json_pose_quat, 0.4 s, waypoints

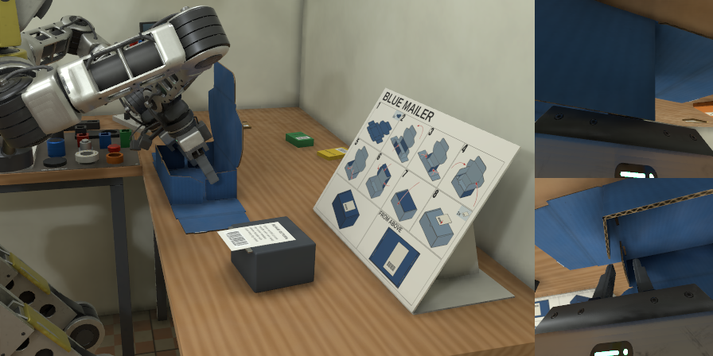R 432 -58 66, 46 -8 -88, 16 99 0, 32. L 478 163 25, 60 -10 -79, 16 99 0, 3. Base. Camera -49 -1215 527, 44 82 -35, 88 -47 2
{"right": {"position": [0.432, -0.058, 0.066], "rotation": [0.240, 0.078, 0.967, -0.022], "gripper": 0.032}, "left": {"position": [0.478, 0.163, 0.025], "rotation": [0.321, 0.078, 0.943, -0.028], "gripper": 0.003}, "base": [0.000, 0.000, 0.000]}

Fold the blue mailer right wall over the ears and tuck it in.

{"right": {"position": [0.431, -0.102, 0.106], "rotation": [0.116, 0.077, 0.990, 0.030], "gripper": 0.018}, "left": {"position": [0.478, 0.163, 0.023], "rotation": [0.323, 0.069, 0.943, -0.039], "gripper": 0.000}}
